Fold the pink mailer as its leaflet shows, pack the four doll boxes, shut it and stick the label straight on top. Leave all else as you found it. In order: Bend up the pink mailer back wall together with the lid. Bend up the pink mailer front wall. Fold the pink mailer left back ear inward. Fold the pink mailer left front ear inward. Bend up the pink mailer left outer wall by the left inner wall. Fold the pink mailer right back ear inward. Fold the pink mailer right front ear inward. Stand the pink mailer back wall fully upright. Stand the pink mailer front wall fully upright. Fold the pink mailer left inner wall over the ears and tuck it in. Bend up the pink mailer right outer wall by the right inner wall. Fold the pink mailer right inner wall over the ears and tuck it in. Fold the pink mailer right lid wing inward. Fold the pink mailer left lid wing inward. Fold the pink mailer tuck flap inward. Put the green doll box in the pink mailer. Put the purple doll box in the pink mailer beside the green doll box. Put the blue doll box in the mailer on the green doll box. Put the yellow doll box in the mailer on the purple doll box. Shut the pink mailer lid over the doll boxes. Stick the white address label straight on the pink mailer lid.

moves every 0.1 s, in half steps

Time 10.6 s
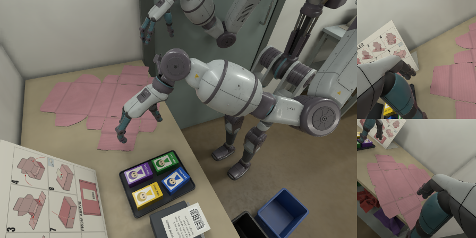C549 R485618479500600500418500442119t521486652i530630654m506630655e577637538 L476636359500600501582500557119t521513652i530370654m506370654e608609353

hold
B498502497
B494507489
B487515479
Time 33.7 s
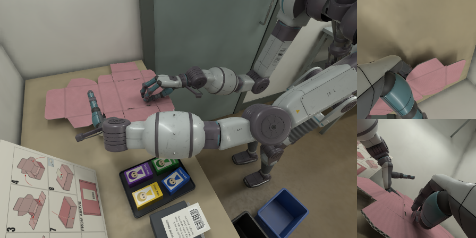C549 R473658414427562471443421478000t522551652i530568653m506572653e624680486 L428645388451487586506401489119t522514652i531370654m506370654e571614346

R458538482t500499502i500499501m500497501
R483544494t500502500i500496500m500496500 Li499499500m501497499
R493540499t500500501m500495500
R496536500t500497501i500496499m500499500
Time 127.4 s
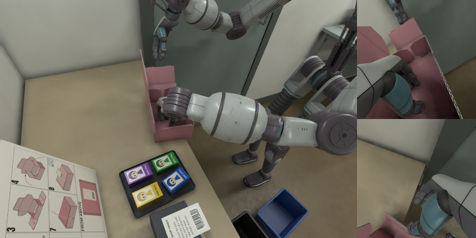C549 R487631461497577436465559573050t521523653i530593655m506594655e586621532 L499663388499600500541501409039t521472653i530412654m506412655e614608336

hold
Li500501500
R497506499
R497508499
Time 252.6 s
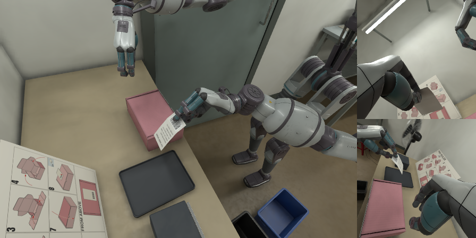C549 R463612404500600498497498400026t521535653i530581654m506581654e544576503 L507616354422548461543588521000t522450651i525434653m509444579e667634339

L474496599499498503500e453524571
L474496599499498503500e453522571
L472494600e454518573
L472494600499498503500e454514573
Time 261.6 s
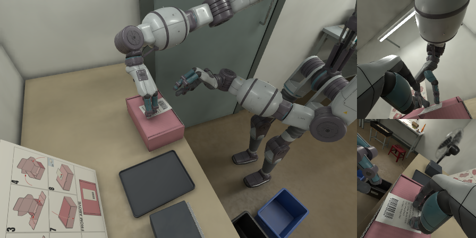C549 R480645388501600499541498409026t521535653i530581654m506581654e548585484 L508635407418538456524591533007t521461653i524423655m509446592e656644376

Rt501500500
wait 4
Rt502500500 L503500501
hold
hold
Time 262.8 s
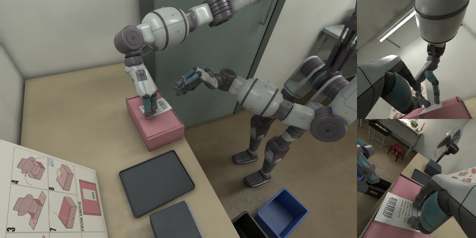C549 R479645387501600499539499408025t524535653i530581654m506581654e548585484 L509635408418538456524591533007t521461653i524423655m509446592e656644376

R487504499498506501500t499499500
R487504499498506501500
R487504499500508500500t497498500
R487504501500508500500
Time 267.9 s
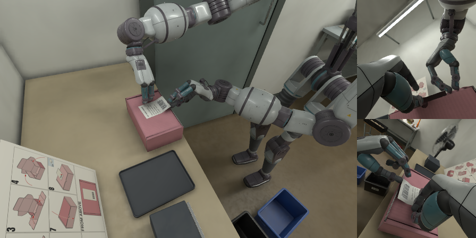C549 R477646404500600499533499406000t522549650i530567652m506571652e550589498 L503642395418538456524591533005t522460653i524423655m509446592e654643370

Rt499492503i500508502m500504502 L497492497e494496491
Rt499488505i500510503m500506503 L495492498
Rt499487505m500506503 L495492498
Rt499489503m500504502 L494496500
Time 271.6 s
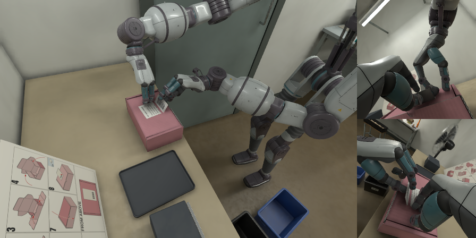C549 R477645404500600499533499406015t521540653i530575655m506576654e550588498 L494641399426555461539582541000t522455653i524429655m509446593e647642377

L498504501501500497500t499496500i500504500
Rt500497501 L500504500500500496500t499496500i500503500
L500502500t500495500i501505500
L498502501502500499500t500498500m501500500
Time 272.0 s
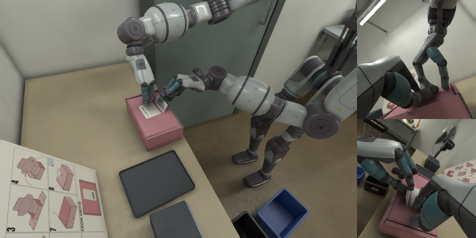C549 R477645404500600499533499406014t521540653i530575655m506575655e550588498 L494641400428557461541581542000t521452654i525431655m508446593e647642378

L498502501502500499500t501493497i501507497m501500498
Lt502487495i502513494m501501496
Lt503483493i503516493
Rt500498500 L497500499t502484494m500500496
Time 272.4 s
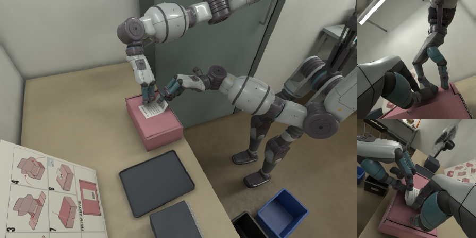C549 R477645404500600499533499406014t521540654i530575655m506575655e550588498 L494641400428557461542581542000t521450652i525434654m509447589e647642378

Li502514495m500500496
Lm500500496
L495496498m500500496
L495492498m500500496
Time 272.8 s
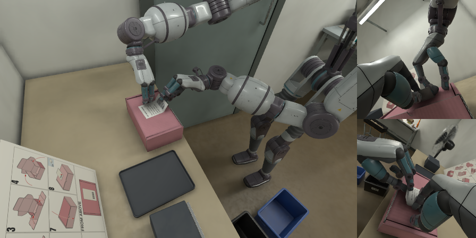C549 R477645404500600499533499406014t521540653i530574655m506575655e550588498 L494641399428557461541581542000t521450652i525434654m509446584e647642378

L494490496m500500496
L494492496m500500497
Rm500500499 L494492496
L495494498m500499498
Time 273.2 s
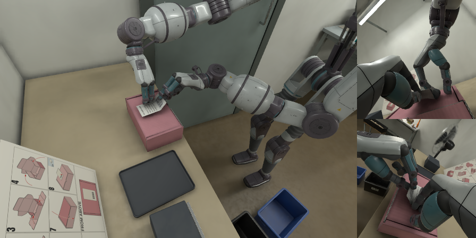C549 R477645404500600499533499406014t521540653i530575655m506575654e550588498 L493638399428557461541581542000t521449652i525435654m509446580e646641378

L495492498
L495492498
Rm500500501
hold
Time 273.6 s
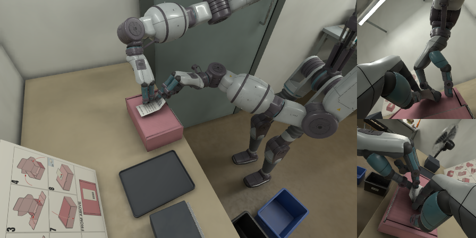C549 R477645404500600499533499406014t521540653i530575655m506576654e550588498 L492637398428557461541581542000t521449652i525435654m509445579e645641378

Rt499498501
hold
hold
Rt500499501
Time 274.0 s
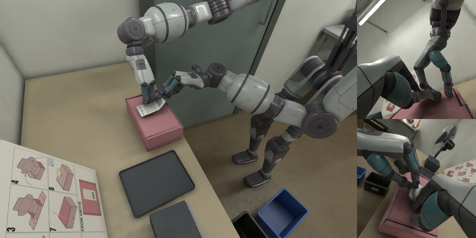C549 R477645404500600499533499406014t521541653i530575655m506575655e550588498 L492637398428557461541581542000t521449652i525435654m509445579e645641378

hold
L499502498
hold
L497502499
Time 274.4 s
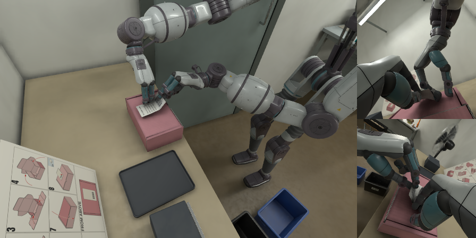C549 R477645404500600499533499406014t521541654i530575655m506575655e550588498 L492637398428557461541581542000t521449652i525435654m509445579e645641378

Rt500498500
hold
R499500503
R495476504
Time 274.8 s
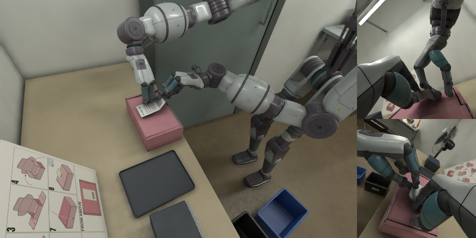C549 R477645404500600499533499406014t521540654i530575655m506575655e549588498 L492637398428557461542581542000t521449652i525435654m509445579e645641378

R486452503497506499500t500496500i500502500m500502500e488480513 L498494501497500503500
R477434496497518499500t500498500 L499484503494500511500
R472434494500526500500i500503500m500502500 L496484502493500516500
R469434489500528500500t500499500i500503500m500503500 L493480499492500516500e486492482
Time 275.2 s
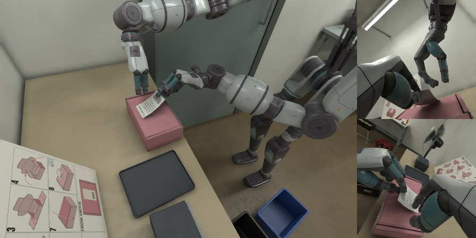C549 R471631403500600499520499402019t521538654i530578655m506578655e547584501 L491634398423549459534586539000t521449652i525435654m509445579e644641377

R465432488500530500500t500498500 L490476496490500517500
R466432490500530500500t500497500i500503500m500503500 L487478495490500519500
R475450493500522500500 L490486497493500514500
R488476498498510501500 L496490500
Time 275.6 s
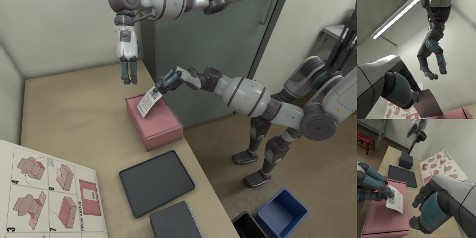C549 R465618401500600498501498400025t521535654i530581655m506581655e544578501 L488628397418538456524591533000t521449652i525435654m509445579e641639373

hold
hold
hold
hold
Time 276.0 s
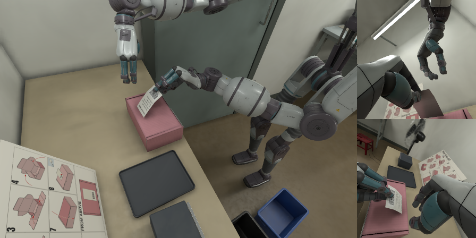C549 R465618401500600498501498400026t521535654i530581655m506581655e545579502 L489628397418538456524591533000t521449652i525435654m509445579e640639373

hold
R500504500
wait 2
R500502500
hold
L500502500501500502500
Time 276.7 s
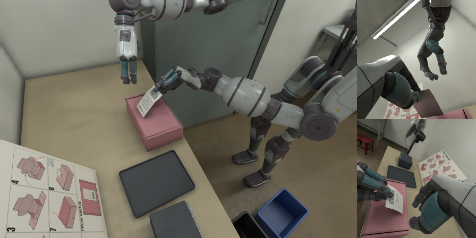C549 R465618401500600498501498400026t521535654i530581655m506581655e545579501 L489628397419538456525591533000t521449652i525435654m509445579e641639373

L498502496506502504500
L495502493509502505500
L494502490511502506500
R501502497 L494504491511500506500
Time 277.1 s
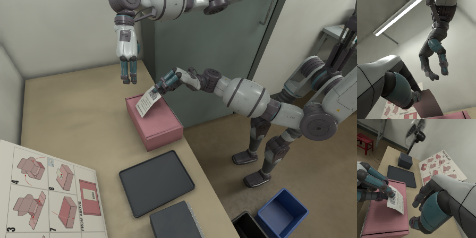C549 R465618401500600498501498400026t521535654i530581655m506581655e545579501 L488628396417537459521590538000t521449652i525435654m509445579e640639373

R508508488500494500500 L498510494508500503500
R515514479500486500500 L499516498
R519518473500484500500 L507522501502500499500t503485495m500499499
R518516469500484500500 L513522505501500497500
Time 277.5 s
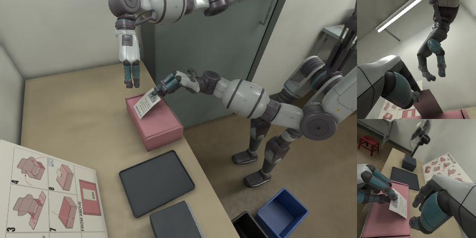C549 R468621397500600498510498401026t521535654i530581655m506581655e545580496 L488632396416538461520589542000t521449652i525435654m509445579e642640374

R518516471502484499500 L514524507501500497500
R517516474502484499500 L514524507501500497500
R519516473500484500500 L514526507502500495500
R517518474500484500500 L511526506503500492500
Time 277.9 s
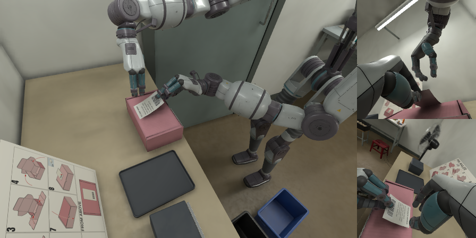C549 R472624392500600498521498402026t521535654i530581655m506581655e545579491 L491637397417540461523588542000t521449652i525435654m509444578e644640375

R519516473500484500500 L509522505503500492500
R518520475500486500500 L508520503504500494500
R511540485500492500500e504504483 L504512500503500497500
R504558494 L500504500501500497500
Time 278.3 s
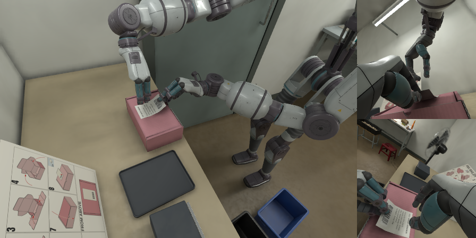C549 R475630386500600498531498405026t521535654i530581655m506581655e545580486 L492641398419545462526586545000t521449652i525435654m509444578e646641376

R498562501
R498556501
R500542500
R502532499
